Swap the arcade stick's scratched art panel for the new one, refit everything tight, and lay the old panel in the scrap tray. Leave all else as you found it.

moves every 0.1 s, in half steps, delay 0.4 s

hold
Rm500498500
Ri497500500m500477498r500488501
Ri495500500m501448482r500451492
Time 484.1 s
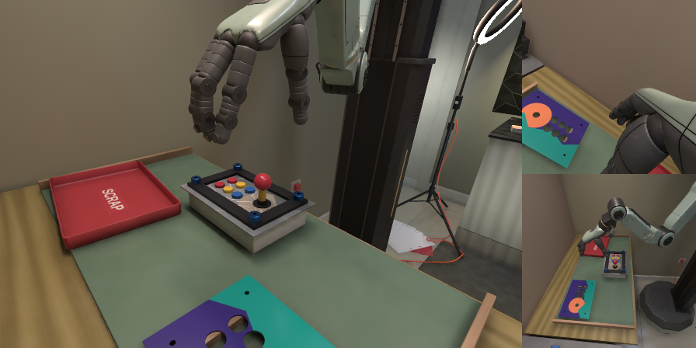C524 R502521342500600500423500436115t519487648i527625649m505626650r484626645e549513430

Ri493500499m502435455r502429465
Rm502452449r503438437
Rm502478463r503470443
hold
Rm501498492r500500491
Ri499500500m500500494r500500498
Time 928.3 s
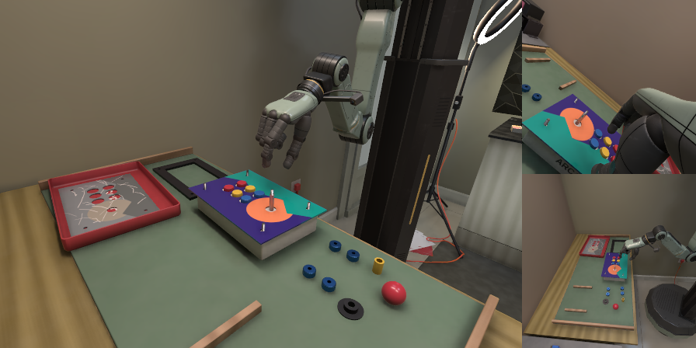C524 R511557399476595481434470432035t519519649i520593650m508553590r487548580e582562491

Rt501480497i501517497
hold
hold
hold
R494500506500500498500t500502501i500498501
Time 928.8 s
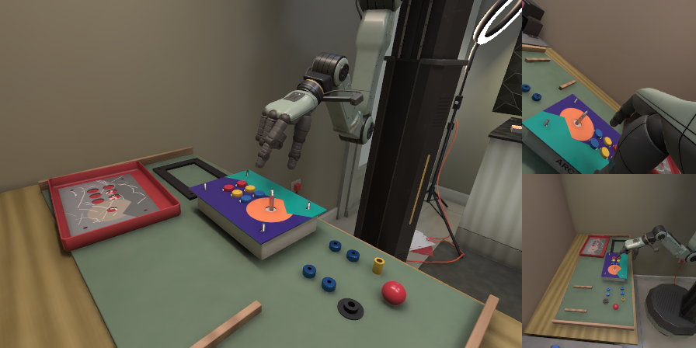C524 R511557399476595481434470432074t519493649i519620650m508553590r487548580e582562491

R488500512t500505501i500495501
R481500521t500508501i500492501
R477502527502502498500t500511501i500491501
R471502535504502496500t500510500i500490500
R463502539504502496500i500490500
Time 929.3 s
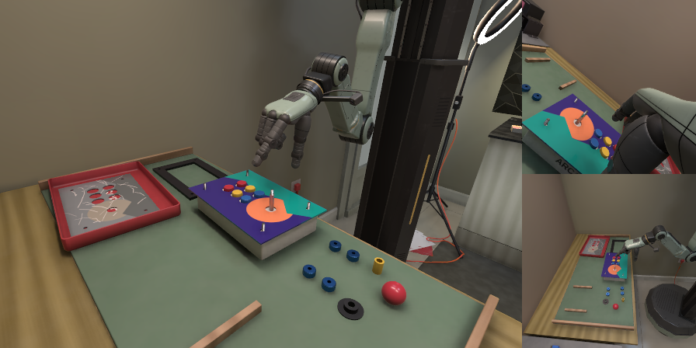C524 R510557401477595481433470432080t520488648i520622649m508553590r487548580e582562491

R458502544504502496500t500505499i500489500
R456502548504502496500t500503498i500489495
R456500550506502496500t499506499i500489489
R456502550506502494500t499508499i501490484
R454502550506502494500t500509496i502491485
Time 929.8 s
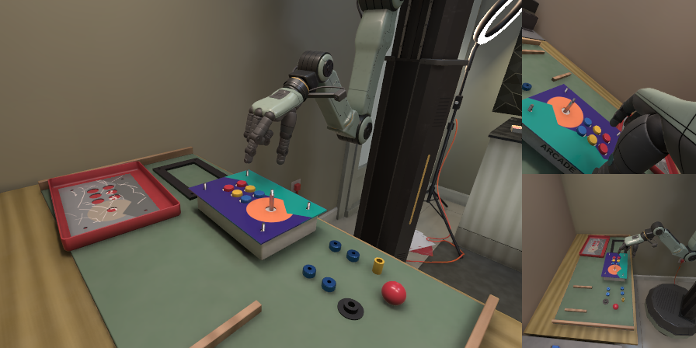C524 R503558409480596483432474432060t520502650i520608650m508553590r487548580e580562492

R454502550506504494500t501510489i502491491
R456502550506504494500t502512482i502491496
R456502550506502494500t502510484i501497499
R454502550506502494500t501509490i500496500
R454504550506504494500t501509497i500497500
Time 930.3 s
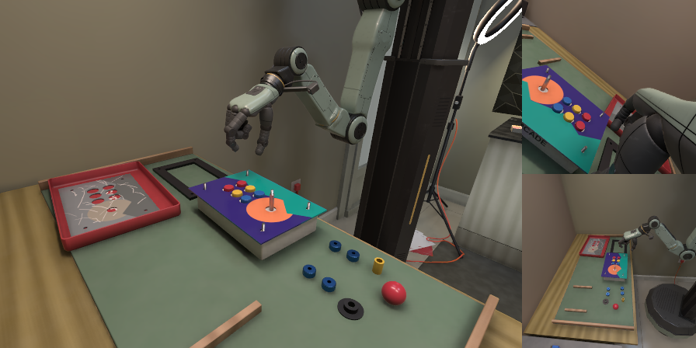C524 R490558423485598488429480432040t520512646i522590632m508553590r487548580e573561490

R456506548506504494500t499498503i500498500m500500499r500500499
R458510546506502494500t499497501i500499499m500500498r500501498
R462518543506502494500t500497499i500499500m499500500r500501500
R465526537506504496500t501503497m500500501r500500501
R475536529504502496500t501506499
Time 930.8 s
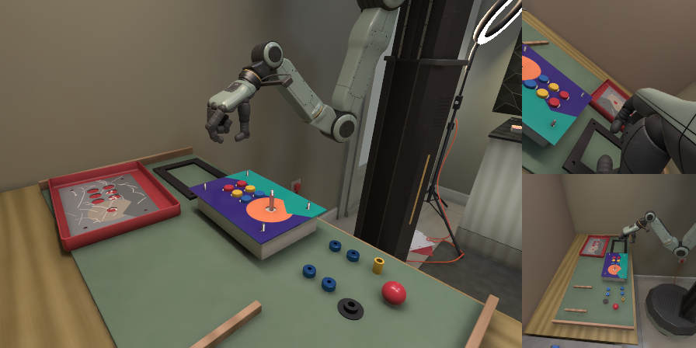C524 R476560439492599493426489434020t522528630i523581630m508553589r487548580e563559490

R481540523504502496500
R485542515504502496500t500503500
R490540510t500500499i500499499m500500499r500500499
R494538506502502498500i500501500m499500500r499500500
R496534504i500499500r499500500
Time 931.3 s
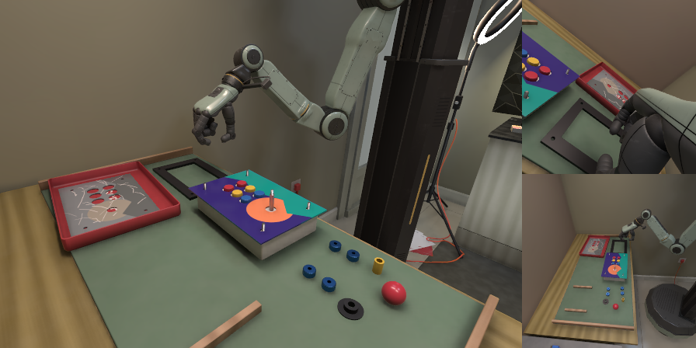C524 R468568449497600498424496435019t522529629i523581630m508552589r487548580e559558492

R498530502502500500500t500501500m500500499r500500499
R500524500502500500500m500500497r501500497
R500518498
R500512500t500501500i500501500m500500502r500500501
Rm500500503
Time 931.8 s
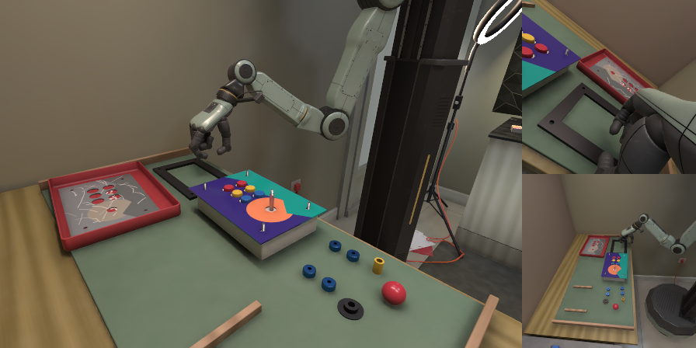C524 R466578451499600500424499435018t522529628i523580630m507552589r486548579e561559493

hold
R500500500r500500501
hold
R500502500
R500510500
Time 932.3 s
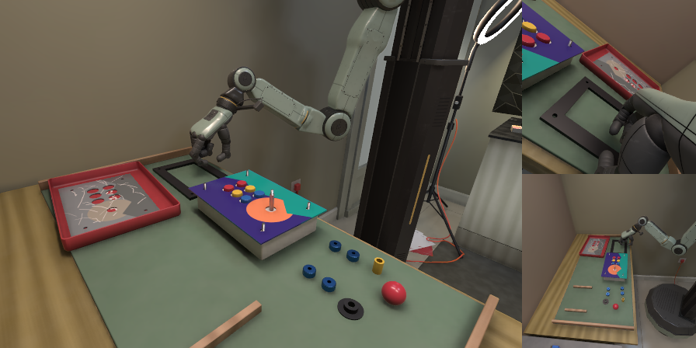C524 R466581450499600500424500435017t522531628i523581630m508552590r487548579e562559493

R502520500
R502522500
R500518498500498500500
R500514500
R500512500
R500508500
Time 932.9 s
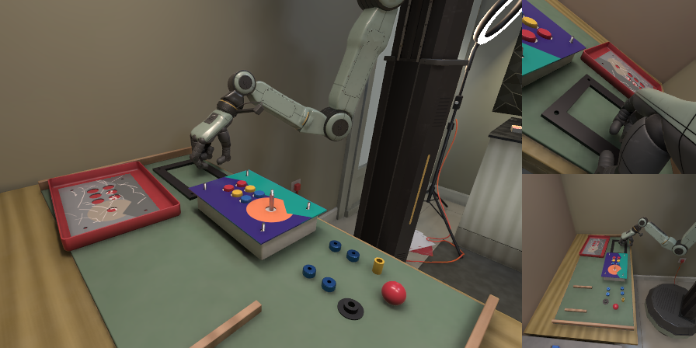C524 R466585450500600500424500435017t522531628i523581630m508552590r487548580e564559493

R500504500
hold
hold
hold
Rt500503500i500497500
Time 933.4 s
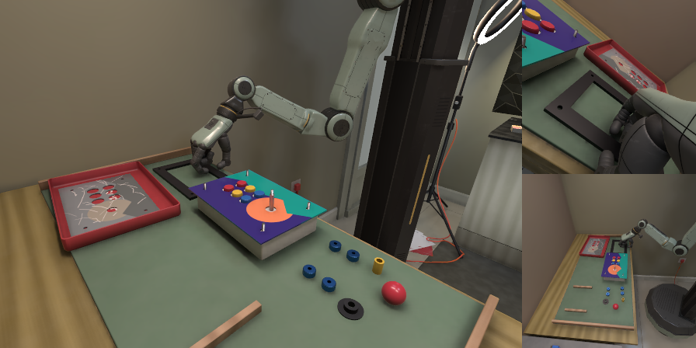C524 R466588450500600500424500435017t522531628i523581630m508552590r487548580e565560493

Rt500504500i501495500
hold
Rt500503500i501495500
Rt500501500i500495500
Rt500497500i500495500
Rt500501499i500497498m500500499r500500499
Rt500503499m500500497r500500497
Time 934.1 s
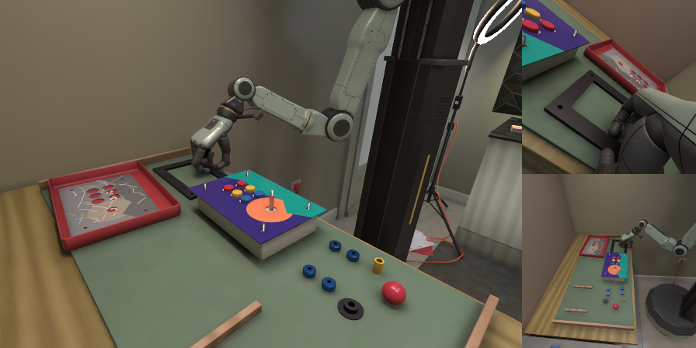C524 R466588450500600500424500435010t522535628i524576631m508552590r487548580e565560493

Rt500506499i500498499m500500496
Ri500496499m500500496r500500497
Ri501495498m500500497r500501497
Rt500505498i501493498m500500497
Rt500506497i501493497m500500497r500501497
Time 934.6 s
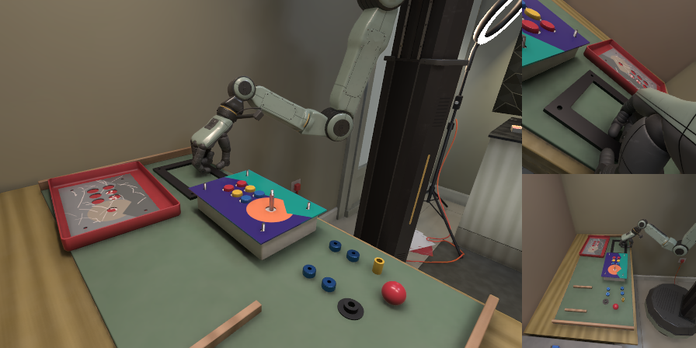C524 R466588450500600500424500435010t522535628i524575630m508553587r487548577e565560493

hold
Rt501507497i502492496m500500497r500501497
hold
Rt501509497i502491496m500501498r500501498
hold
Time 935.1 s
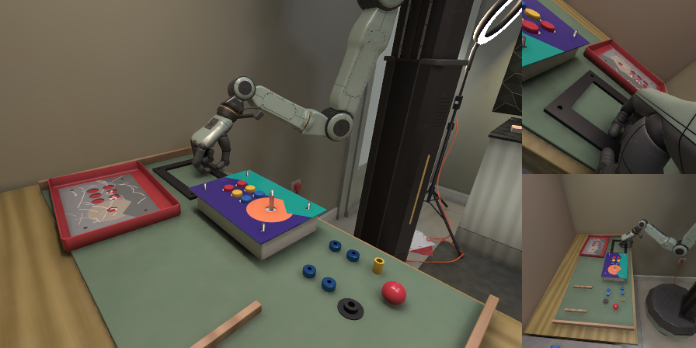C524 R466587450499600500424500435010t522535629i524575631m508553581r487550572e565560493

Rt500510496i501490495m500501498r500500498
hold
Rt501511495i502488494m500500498r500501498
hold
Rm500500498r500501499
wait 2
R500500500498500500500
R500498500496500502500
R500494500496500506500
R502492500496500506500
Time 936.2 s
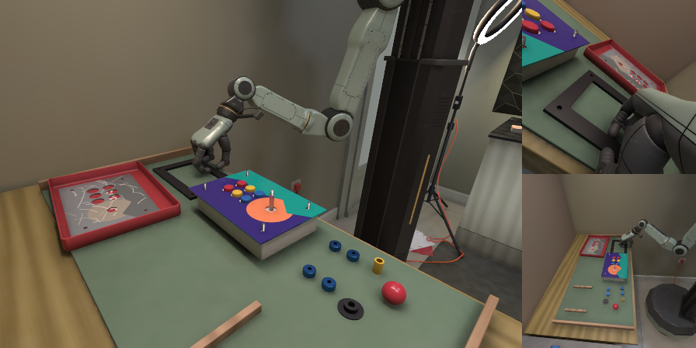C524 R466587450500600500424500435010t523535629i524575631m508554576r487552568e565560493

R502492502494500506500
R500490502494500506500
R500488500496500506500
R500486500496500506500
R500484500496500504500
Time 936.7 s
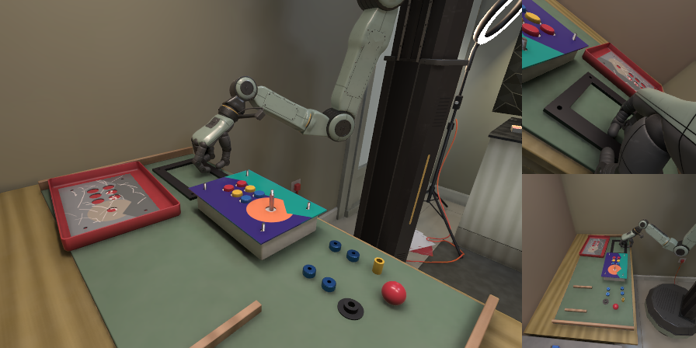C524 R466586450496600497424495435010t523536629i524575631m508554576r487552568e567560494

R500482500
R500476500
R500474500
R500482500
hold
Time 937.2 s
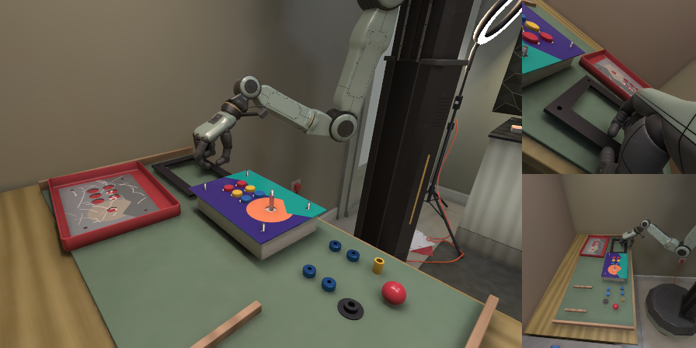C524 R466583450492599493425489435010t523536628i524575632m508554576r487552568e568561495

hold
hold
R500488500
R502474500498500502500
R502462498
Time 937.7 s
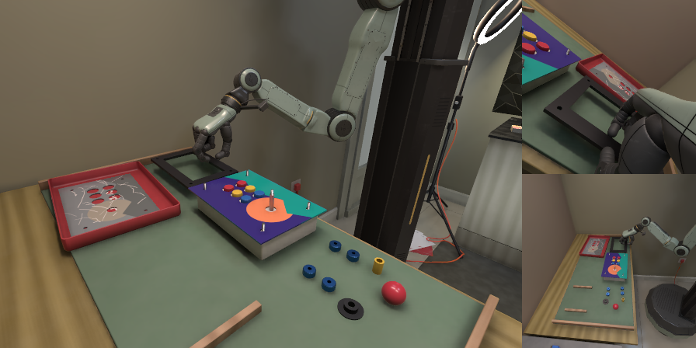C524 R466579450492599493425489435010t523536628i524575632m508554576r487552568e567560495

R504454496
R511454486
R521458473
R534464459
R546472444498500500500
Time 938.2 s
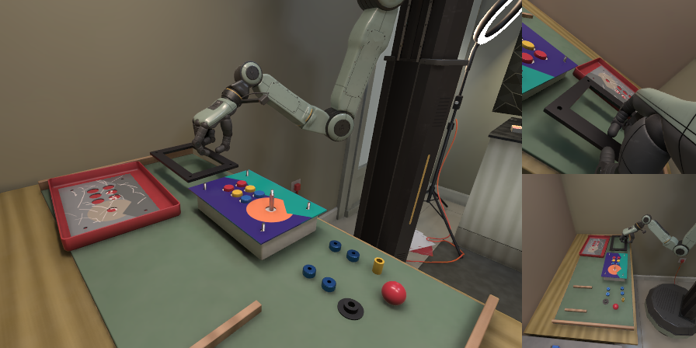C524 R467570449491599492425488435010t523536628i524575632m508554576r487552568e565560494

R552482438
R554490436
R554492434498500500500t501509497i502486492r500500499
R553494432
R553492432498500500500
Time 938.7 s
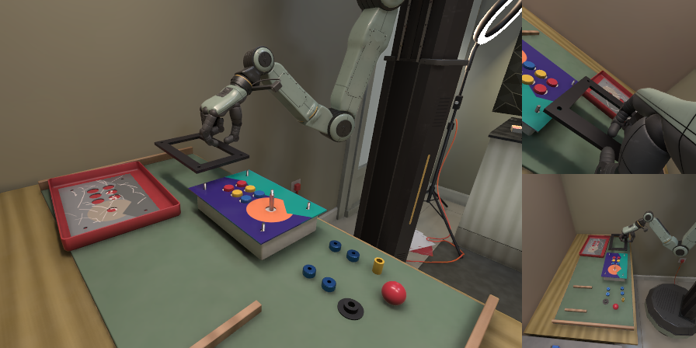C524 R477563437491599492425488436010t523536628i524575632m508554576r487552568e566560491

R554492434
R556492434498500500500
R556494434
R554494434498500500500
R554496434
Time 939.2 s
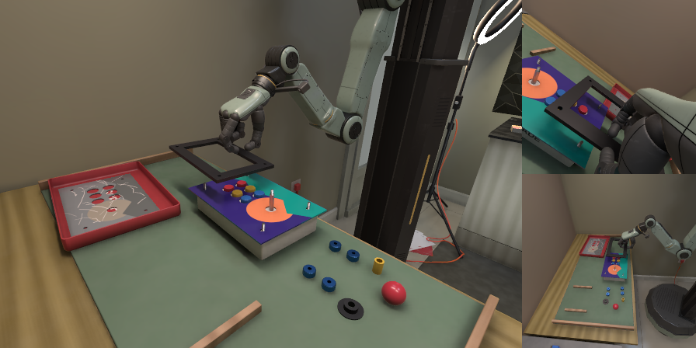C524 R494561417491599491424487436010t523536629i524575632m508554576r487552567e572560487

R550498440498500500500
R540502450
R525504469
R511506486
R504508496
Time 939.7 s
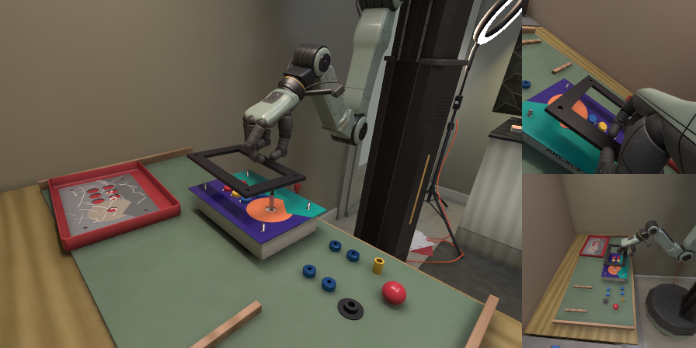C524 R508560399491599491424487437010t523535629i524575632m508554576r487552567e574560482

R502512500498500500500
R500520502
R500528502
R500524500
R500518500
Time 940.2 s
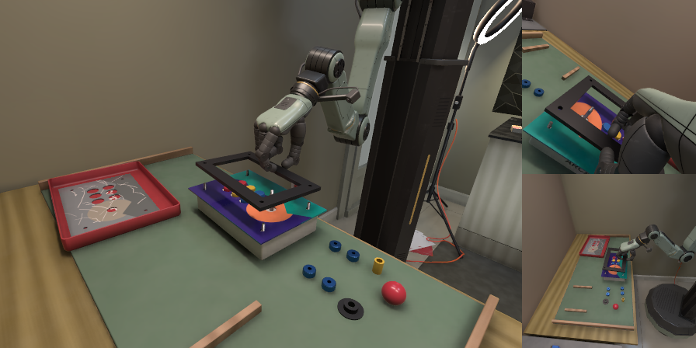C524 R511563396491599490424487437010t523535629i524575632m508554576r487552567e576560481

R500508500
hold
hold
R498500500500496496500
R498500500502492492500
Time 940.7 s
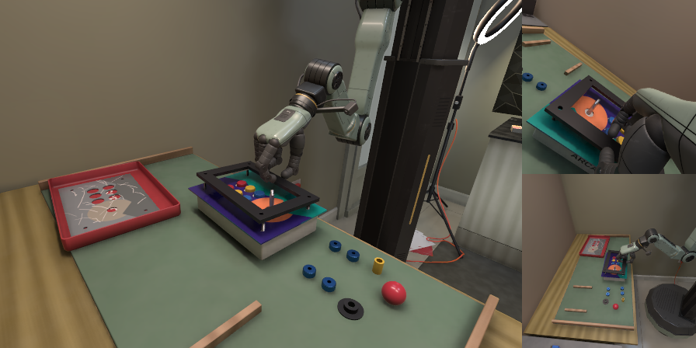C524 R511568396491599490424487437010t523535629i524575632m508554576r487552567e578561484

R498504500
R500508500
R500510500
R500508500t500510497
R500506502
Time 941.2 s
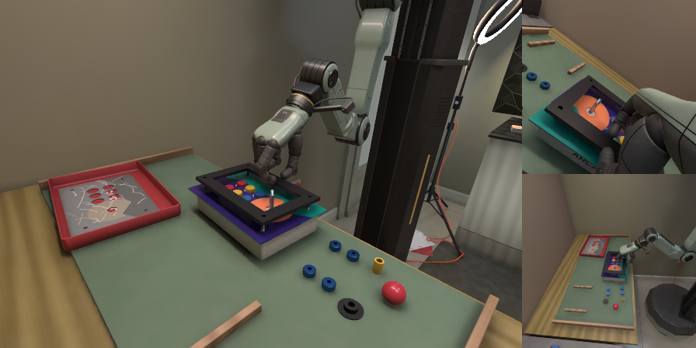C524 R511569396495599491426490434010t523535629i524575632m508554576r487552567e576561483

hold
hold
hold
R500502498504500498500
R500506498508500496500
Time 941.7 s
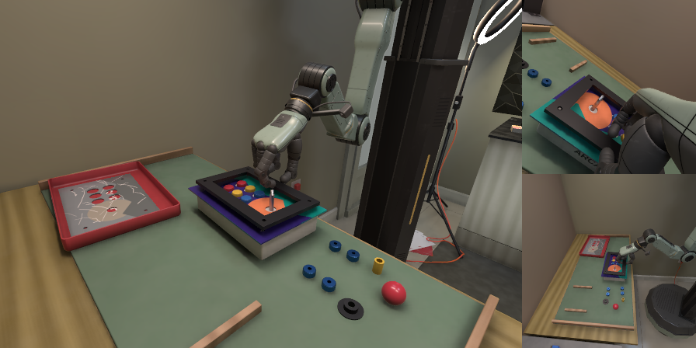C524 R511571396495599491426490434010t523535629i524574632m508554576r487552567e577561484

R500508500508500496500
R500506500508500496500
R500504500508500498500
R502506500506498498500
Rt499511495
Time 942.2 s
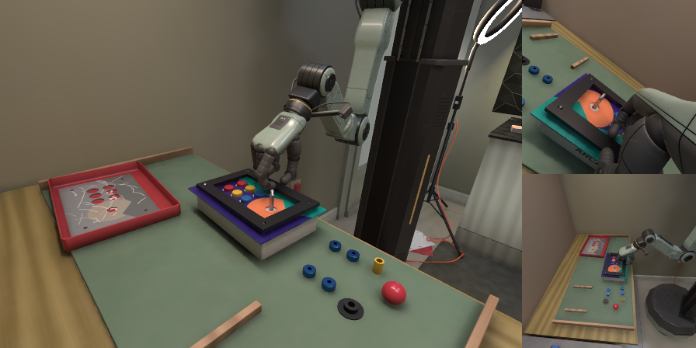C524 R511572396498600496425496434010t523535630i524574631m508554576r487552567e575560482

hold
hold
R500498500
hold
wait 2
Rt499507497i501492496
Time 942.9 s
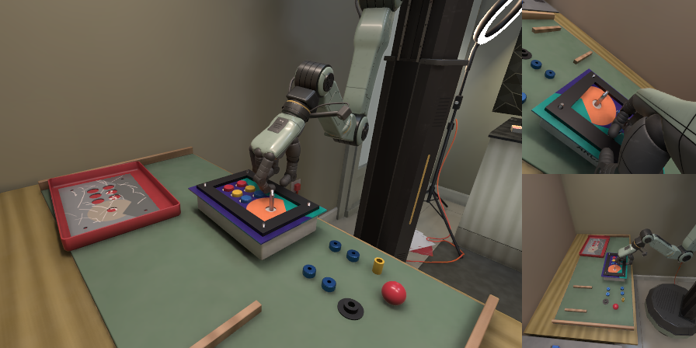C524 R511573396500600500426499433010t523535630i524574631m508554576r487552567e574560480

R500500500t500501499i500499499
Rt500499500i500501500
hold
Rt500498500i500501500
Rt500497500i500504500m500499503r500499502
Rt500495500i499507500m500499507r500499506
Rt500493500i499510500m500498509r500499506
Rt500493499i499509499m500499508r500499506
Rt499496499m500500506r500499506
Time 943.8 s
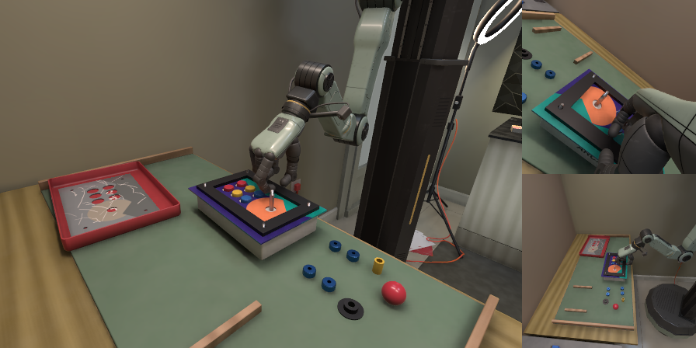C524 R511573396500600500426499433014t523532630i524577631m508553578r487551568e574560480

Rt499499499m500501504r500499505
Rr500499504
hold
Rm500500501
R502492502
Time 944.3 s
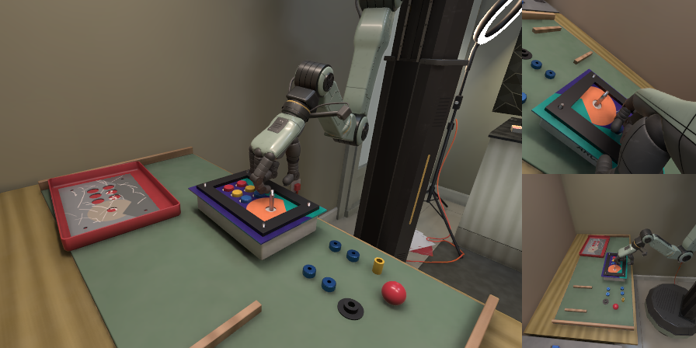C524 R511573396500600500426499433026t522525629i523587630m508552588r487549578e574560480

R502476502
R502458496
R504442488
R509436474
R518444449502500498500
R525460427502498498500
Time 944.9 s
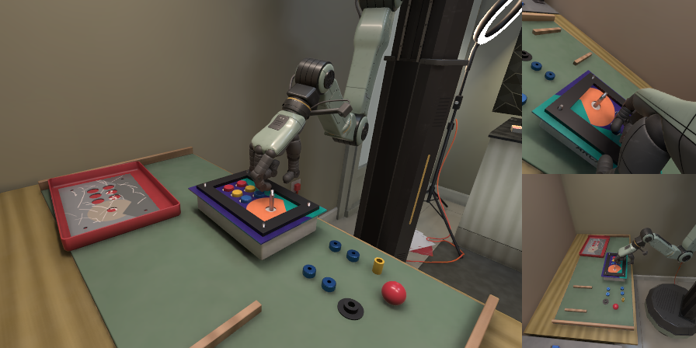C524 R511569396499600499426499433026t522525629i522587630m508552590r487549579e572559478

R533478409
R536492399500498500500
R538498397
R538500397498498500500
R538500395
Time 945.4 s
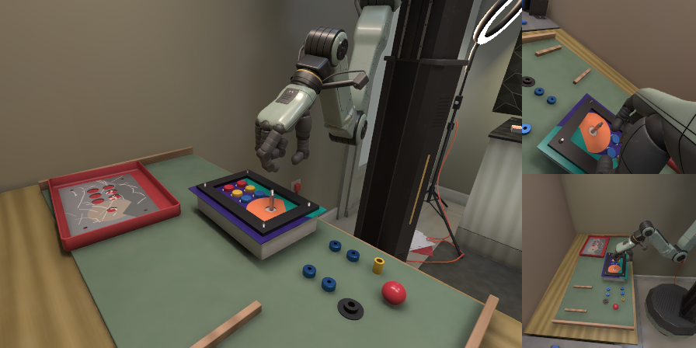C524 R516555383500600500426500433026t522525629i522587630m508552590r487549579e567553461

R538502395498496500500
R536506399
R535518407
R529538421498498502500
R522560439
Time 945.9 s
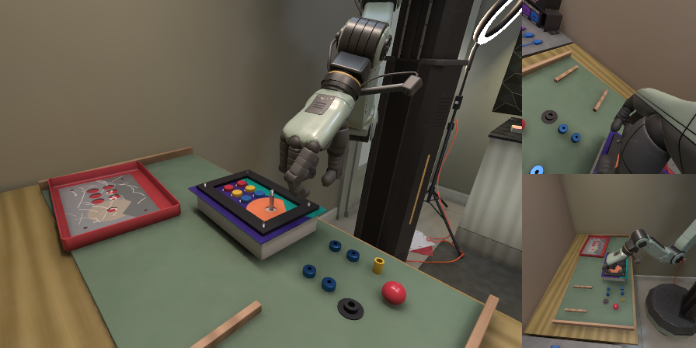C524 R527555353501600501427501431026t522525629i522587630m508552590r487549579e569544443

R514576459496498500500
R505580478
R502572490
R500558496
R500542500
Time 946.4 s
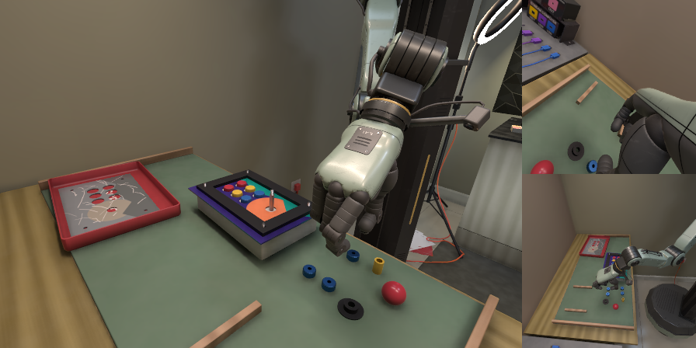C524 R535567331500600501429501430026t522525629i522587630m508552590r487549579e572537434

R500526502
R500512502
R500504502500498500500
hold
hold
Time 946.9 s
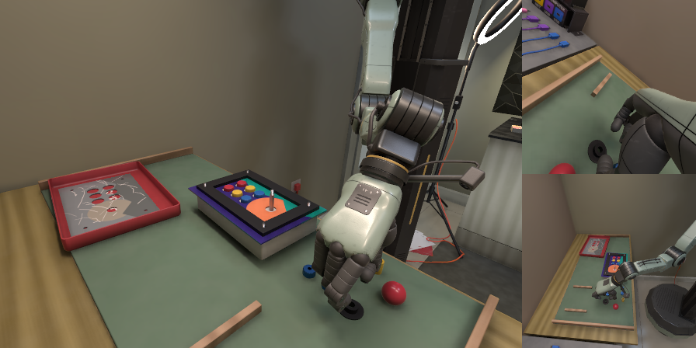C524 R536581329500600500429500429026t522525629i522587630m508552590r487549579e573539436

R498510500
R498520500
R500524500
R500520500
R500516500
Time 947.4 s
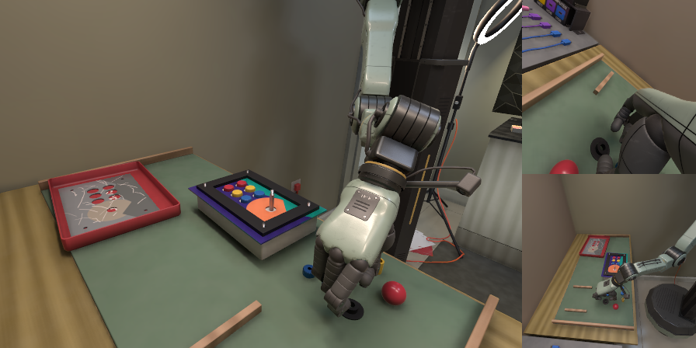C524 R536582329500600500430500429026t522525629i522587630m508552590r487549579e573540436

R500510500
R500506500
R500506500
hold
hold
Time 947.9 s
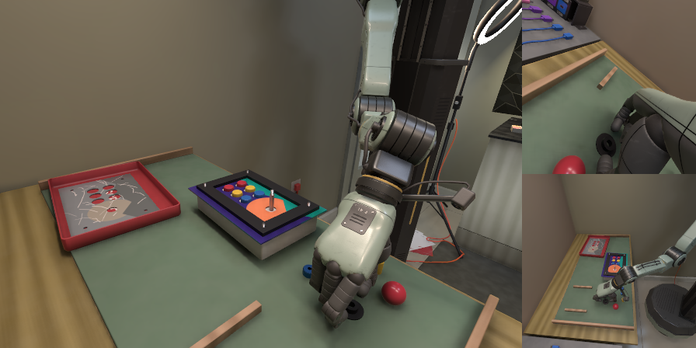C524 R536588329500600500430500429026t522525629i522587630m508552590r487549579e573540437

Rt501502500i500499501
Rt500505500i500496501
hold
Rt500504500i500495500
Ri500495500
Rt500502500i500495500
